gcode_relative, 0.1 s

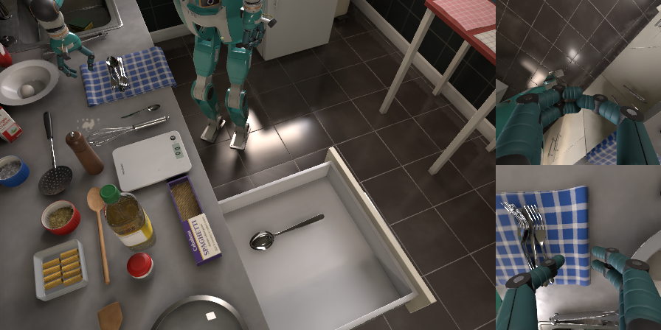R 595 -273 990, -3 5 -100, 64 -77 -5, 40, tips 0 -29 145, 12 28 146, -12 28 147. L 352 277 1036, 0 1 -100, 97 -23 0, 0, tips 0 6 128, 12 -3 130, -12 -3 130. Base. Camera 1309 571 1832, -51 -17 -84, -31 95 0

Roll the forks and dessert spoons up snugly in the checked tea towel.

T1 G91 G1 X0.2 Y-1.1 Z-10.9 A0.0 B0.0 C0.0 S40.4
